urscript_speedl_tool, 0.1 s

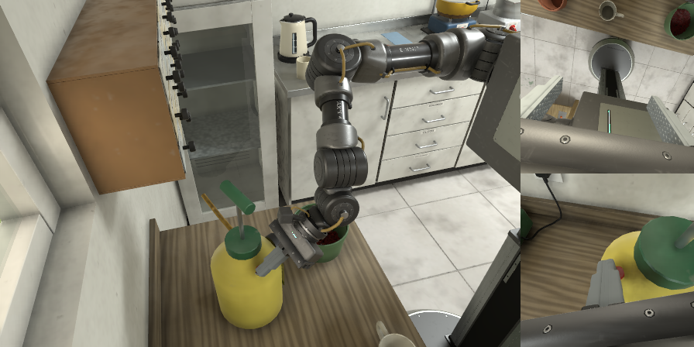R -32 656 460, -73 63 -28, -50 -20 84, 0. L 370 264 401, 0 100 0, -22 0 98, 110. Camera 872, -4 65 76, 100 6 0

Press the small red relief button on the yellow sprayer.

speedl(in_tool([0.065, -0.011, -0.076, 0.00, 0.00, 0.00]), a=5) # right
rq_move(252) # right
speedl(in_tool([0.000, 0.000, 0.000, 0.00, 0.00, 0.00]), a=5) # left
rq_move(0) # left
